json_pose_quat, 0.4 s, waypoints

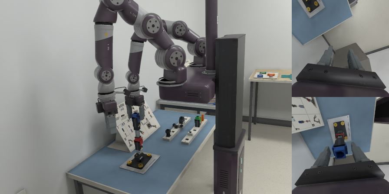R 333 85 284, 0 0 -100, -100 0 0, 66. L 235 413 373, 0 -1 -100, -79 62 -1, 48. Base. Camera -364 1106 762, 50 -82 -29, -86 -50 -8
{"right": {"position": [0.333, 0.085, 0.284], "rotation": [0.001, -0.707, 0.708, 0.000], "gripper": 0.066}, "left": {"position": [0.235, 0.413, 0.373], "rotation": [0.002, 0.436, -0.900, 0.004], "gripper": 0.048}, "base": [0.000, 0.000, 0.000]}

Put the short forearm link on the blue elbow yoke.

{"right": {"position": [0.333, 0.080, 0.303], "rotation": [-0.001, -0.707, 0.708, 0.000]}, "left": {"position": [0.236, 0.414, 0.372]}}
